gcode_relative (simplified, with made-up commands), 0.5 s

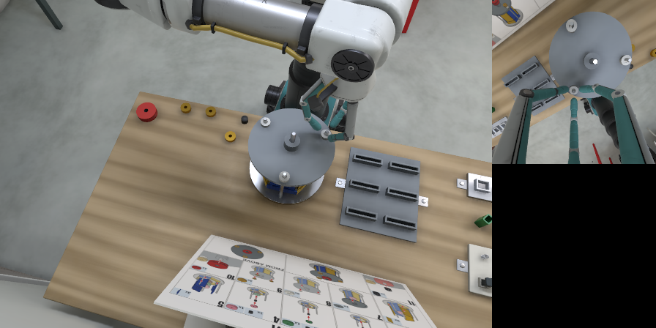R 413 95 157, 0 0 -100, -82 -57 0, 24, tips 0 -19 200, 17 10 200, -14 8 200. Camera 782 75 738, -37 -17 -91, -35 94 -3

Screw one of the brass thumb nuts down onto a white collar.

G91 G1 X-14.8 Y-115.3 Z15.2 A0.1 B0.0 C38.6 S44.9
M100 (thumb) 0.0 -7.3 0.1
M100 (index) 6.0 3.6 0.0
M100 (middle) -7.1 4.2 0.1
